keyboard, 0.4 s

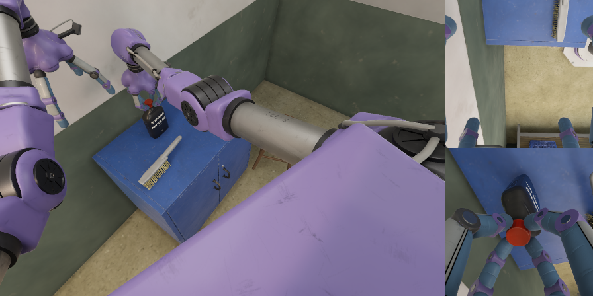R -308 642 681, -7 99 10, -25 8 -96, 30, tips 0 -25 179, 24 -1 179, 0 24 179, -25 1 179. L -441 435 494, 0 100 0, 98 0 18, 195, tips 0 110 179, 110 0 179, 0 -110 179, -110 0 179. Camera 839, 0 82 57, 100 0 0

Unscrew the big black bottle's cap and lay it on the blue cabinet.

R> s1 i3 q41 l4 x15 index 0 1 1 middle -1 0 1 ring 0 -1 1
